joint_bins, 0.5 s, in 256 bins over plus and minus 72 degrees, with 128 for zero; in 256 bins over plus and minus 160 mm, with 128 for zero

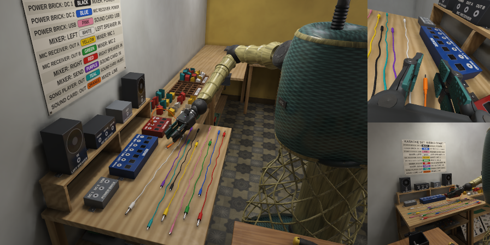R joints 33 80 110 127 -31 12 94, 608 -268 69, 72 58 -38, 63 -78 0, 34. Torso joints 671. Base. Camera 741 909 762, -14 -87 -46, -99 15 2

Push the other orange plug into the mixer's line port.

104 124 156 118 109 104 139 40 128 128 128 128
